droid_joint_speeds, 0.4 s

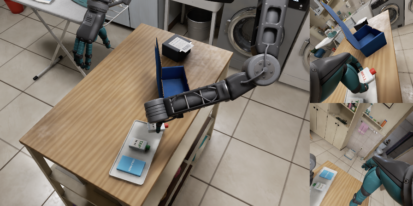R joints 50 47 -51 132 39 -98 63, 466 -147 1258, 0 0 -100, 100 0 0, 96, tips 15 -12 123, 21 106 124, 4 106 125, -13 107 122. L joints 41 19 -73 72 80 -77 -100, 399 31 917, 7 3 -100, 80 60 7, 40, tips 16 -19 124, 21 -74 125, 4 -74 125, -13 -73 122. Torso joints 750. Base. Camera 983 370 1837, -56 -33 -76, -49 87 -1

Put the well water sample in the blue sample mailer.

[0.00, 0.00, 0.00, 0.00, 0.00, 0.00, 0.00, 0.00, 0.000, 0.000, 0.000, 0.000, 0.000, 0.000, 0.000, 0.000, 0.000, 0.000, 0.000, 0.000, -0.27, 0.61, 0.22, 0.73, -0.01, 0.30, 0.65, 0.74, 0.000, 0.000, 0.000, 0.000, 0.000, 0.000, 0.000, 0.000, 0.000, 0.000, 0.000, 0.000, 0.000, 0.000, 0.000, 0.000]
